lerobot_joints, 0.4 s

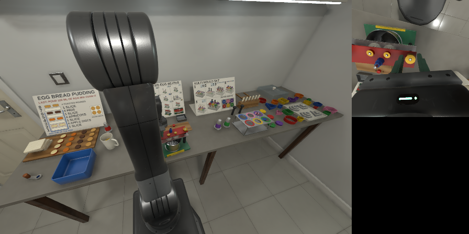R joints -4 16 114 0 51 166, 377 -43 151, -1 0 -100, -31 95 0, 37. Torso joints 474. Base. Camera -88 -23 685, 74 -20 -65, -27 -96 0
{"j1.pos": -3.9, "j2.pos": 15.7, "j3.pos": 113.7, "j4.pos": 0.1, "j5.pos": 50.9, "j6.pos": 165.7, "grip.pos": 33, "t1.pos": 474.4, "forward.pos": 0.0, "left.pos": 0.0, "turn_left.pos": 0.0}

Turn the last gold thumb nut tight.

{"j1.pos": -4.0, "j2.pos": 15.8, "j3.pos": 113.5, "j4.pos": -0.3, "j5.pos": 50.9, "j6.pos": 119.7, "grip.pos": 33, "t1.pos": 474.4, "forward.pos": 0.0, "left.pos": 0.1, "turn_left.pos": 0.0}
